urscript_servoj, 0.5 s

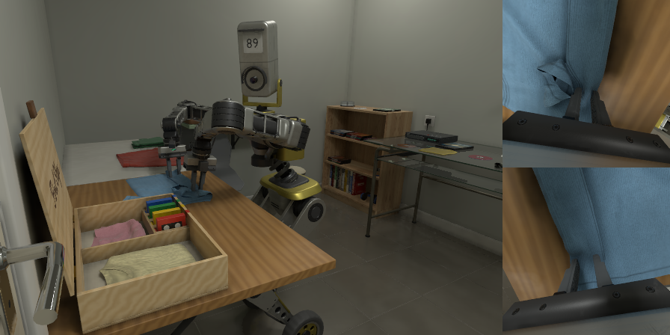R joints 105 69 -107 130 -85 77 -27, 331 -226 17, 1 14 -99, 100 -5 0, 26. L joints 108 15 -106 121 -90 70 13, 318 -8 20, 14 -7 -99, -99 5 -14, 18. Torso joints 256. Base. Camera 738 1091 423, -49 -83 -27, -86 51 1
servoj([1.8244, 1.2081, -1.8747, 2.2761, -1.4803, 1.3377, -0.4796]) # right
rq_move(194) # right
servoj([1.8786, 0.2580, -1.8482, 2.1201, -1.5726, 1.2153, 0.2204]) # left
rq_move(213) # left
set_torso([0.256])
set_base([0.000, 0.000, 0.0000])

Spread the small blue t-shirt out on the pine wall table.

servoj([1.8213, 1.2084, -1.8771, 2.2756, -1.4808, 1.3353, -0.4799]) # right
servoj([1.8759, 0.2681, -1.8404, 2.0935, -1.5478, 1.2198, 0.1793]) # left
rq_move(207) # left
